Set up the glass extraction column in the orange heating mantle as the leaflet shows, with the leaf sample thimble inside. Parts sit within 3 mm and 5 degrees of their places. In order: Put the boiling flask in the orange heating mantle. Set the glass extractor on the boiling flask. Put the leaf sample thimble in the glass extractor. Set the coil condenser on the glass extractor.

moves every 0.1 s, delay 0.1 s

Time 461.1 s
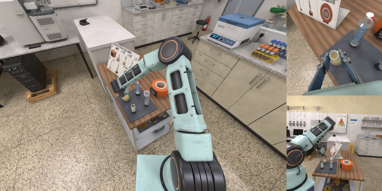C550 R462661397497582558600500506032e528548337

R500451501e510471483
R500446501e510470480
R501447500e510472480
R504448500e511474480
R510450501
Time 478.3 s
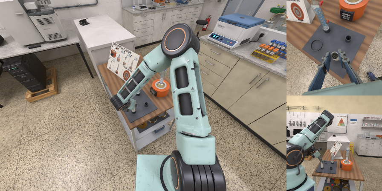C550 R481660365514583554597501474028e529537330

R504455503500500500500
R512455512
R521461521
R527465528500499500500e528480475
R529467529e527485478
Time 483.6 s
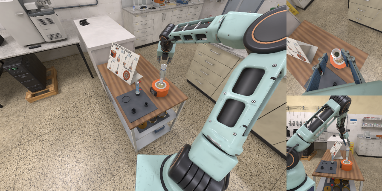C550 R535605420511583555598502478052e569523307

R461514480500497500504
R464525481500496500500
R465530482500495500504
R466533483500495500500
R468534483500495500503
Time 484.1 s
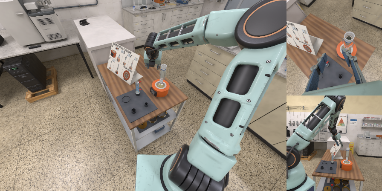C550 R515613409508582556599501484061e561520308

R468536483500495500500
R470535484500496500504e489511518
R469536485500496501500
R470537487500495501503
R471537491500495500500
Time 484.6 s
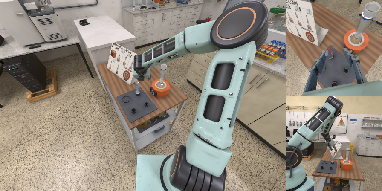C550 R498632401504582557600501491068e554525317

R475535496500496500500
R484528503
R492519508
R497509506500499500500
hold
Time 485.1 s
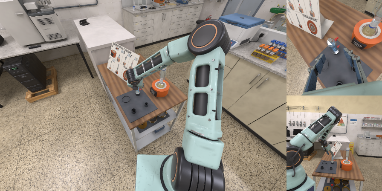C550 R487648400501582557600501497071e547535328

hold
hold
R500506509
R501512518500500500494
R501515522e501520513
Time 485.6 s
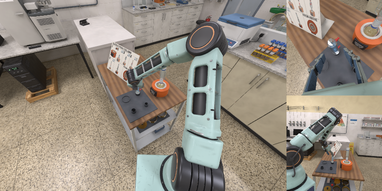C550 R487649401501582557600501498071e547537330

R500514521501500501488
R500513519
R500510515
R500506509
hold
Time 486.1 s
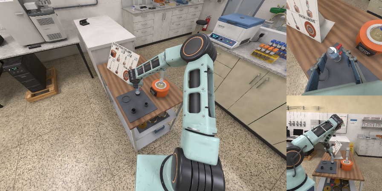C550 R487657412500582558600502497059e546546335

R500500500500500500500
R500499500500500500460
R500500500500500500460
R500500500500500500460
R500500500500500500460
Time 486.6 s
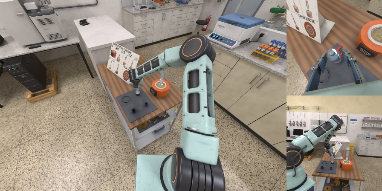C550 R487657413500582558600502497056e546546336

R500500500500500500461
hold
hold
hold
R500487500
R500472500
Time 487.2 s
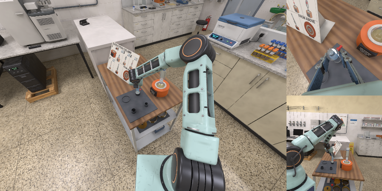C550 R488657413500582557600502497037e546546335

R500458500
R500451500
R500447500e507475481
R500447500
R501448501
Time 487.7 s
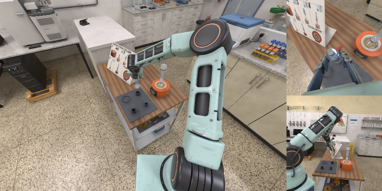C550 R487633413500582557600502498037e549534327

R501447501
R507448501
R512450503e512486482
R520452505500499500500
R527457506
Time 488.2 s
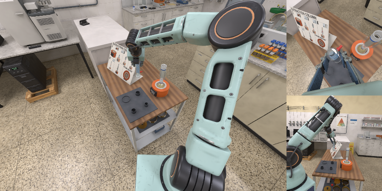C550 R491605414499582557600502498037e553524317

R534461508501499500500
R539465509501499500500
R541471509500499500500
R544474510500499500500
R545477510e524505491
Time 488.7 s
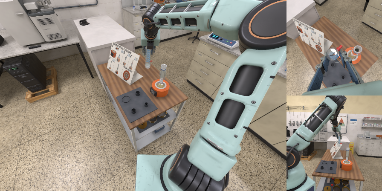C550 R511586418498582557600502501037e563520308

R546479510501499500500
R546480511501498500500
R545483510
R536499508
R525516505500500499500
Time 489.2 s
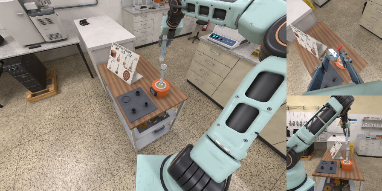C550 R535576423496581558600503503037e575523304

R512525503
R503522501
R499512499500500500500
R499504499
hold
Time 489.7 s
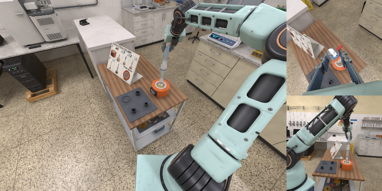C550 R540586424496581558600502504037e579526304

hold
R500502500
R500505500
R500508500
R500510500
R500512499
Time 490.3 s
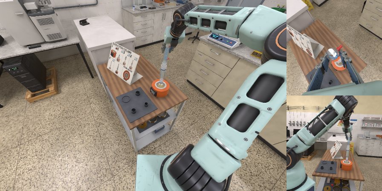C550 R540588424496582558600502504037e579527304

R500512499
R500510499
R501507499
hold
hold
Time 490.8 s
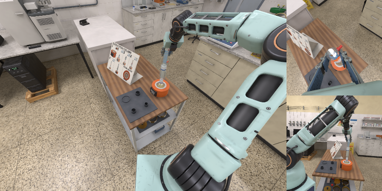C550 R540593424496581558600502503037e580527305

hold
R500502500500500500522
hold
hold
hold
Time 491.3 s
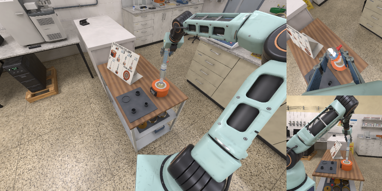C550 R540594424496581558600502503046e580527304

R500500500
hold
R500499499500500500506
R501491492
R501482483500500500516
R501472474
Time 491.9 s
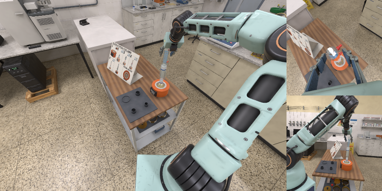C550 R540593423496581558600502503065e580526303

R501467468499500500515
R502466466
R502465466499500500514e503486466
R502466467
R502469470499500500508
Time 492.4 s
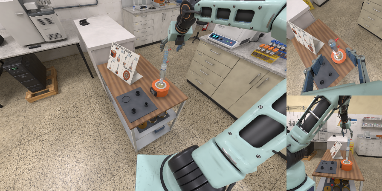C550 R541575406496581558600502503092e581517286

R501475476
R501483483
R500491492
hold
hold
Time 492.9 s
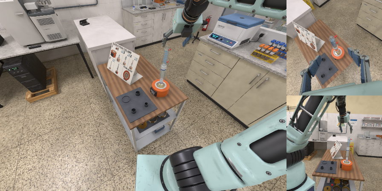C550 R542564395496581558600502503100e581514275

hold
hold
hold
hold
hold
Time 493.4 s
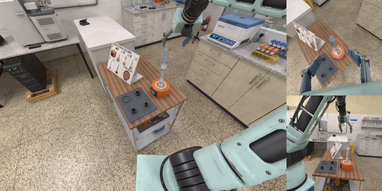C550 R541563395496582558600502504100e581514275

hold
hold
hold
hold
hold
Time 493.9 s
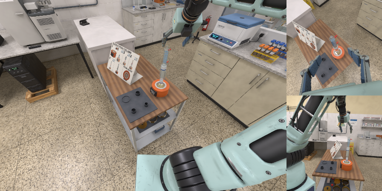C550 R541563395496582558600502504100e581514275

done
